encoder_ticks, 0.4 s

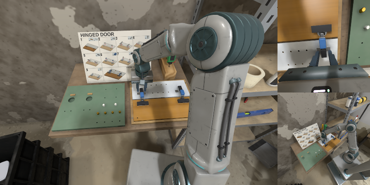R joints -8 25 24 109 -13 49 26, 475 221 39, 0 0 -100, -24 97 0, 30. Torso joints 445. Base. Camera 0 162 587, 63 10 -77, 16 -99 0
1951,2329,2324,3284,1901,2607,2339,30,445,0,0,2048

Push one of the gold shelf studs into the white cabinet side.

1952,2319,2327,3280,1907,2622,2336,30,445,0,0,2048
